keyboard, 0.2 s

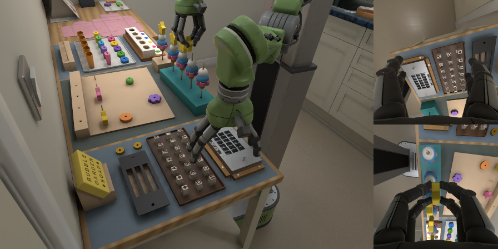R 13 346 867, -1 100 -6, -88 -4 -48, 9, tips 18 -12 146, 18 13 146, -18 12 146, -18 -13 146. L 96 429 432, 0 100 0, -99 0 -16, 126, tips 18 74 147, 18 -74 147, -18 -74 147, -18 74 147. Base. Camera 576, 1 64 77, 100 -2 0

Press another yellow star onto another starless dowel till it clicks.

R> d9 w4 x9
